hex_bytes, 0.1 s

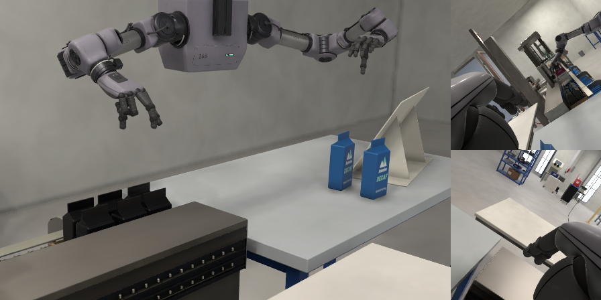R -204 300 1451, 24 97 -2, 77 -21 -61, 96, tips 15 -12 123, 26 105 125, 5 106 126, -11 40 66, -27 38 59. L 467 201 2109, -32 82 -47, 48 57 67, 96, tips 15 12 123, 26 -106 124, 5 -106 125, -16 -106 122, -40 -102 103. Base. Camera 1354, 1 24 97, 100 -3 0

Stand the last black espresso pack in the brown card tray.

done
